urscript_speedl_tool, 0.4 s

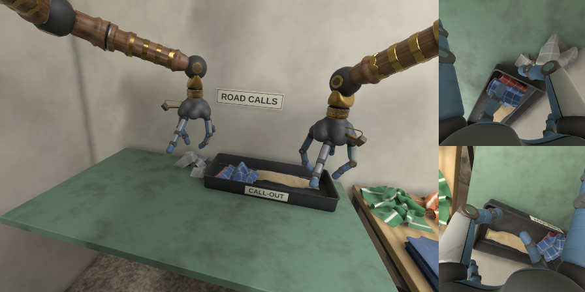R 360 316 641, 0 100 0, -82 0 57, 58, tips 0 -39 179, 146 0 158, 0 39 179, -146 0 158. L -82 309 815, 0 100 0, -87 0 50, 43, tips 0 32 179, 144 0 159, 0 -32 179, -146 0 158. Base. Camera 485, 2 36 93, 100 -6 0

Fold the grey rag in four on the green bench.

speedl(in_tool([0.000, 0.000, 0.000, 0.00, 0.00, 0.00]), a=5) # right
rq_move(180) # right
set_thumb([0.000, 0.000, 0.000]) # right
set_index([0.000, 0.000, 0.000]) # right
set_middle([0.000, 0.000, 0.000]) # right
set_ring([0.000, 0.000, 0.000]) # right
speedl(in_tool([-0.020, 0.110, 0.022, 0.00, 0.01, 0.59]), a=5) # left
rq_move(195) # left
set_thumb([0.000, 0.000, 0.000]) # left
set_index([0.000, 0.000, 0.000]) # left
set_middle([0.000, 0.000, 0.000]) # left
set_ring([0.000, 0.000, 0.000]) # left
set_base([0.000, 0.000, 0.000])
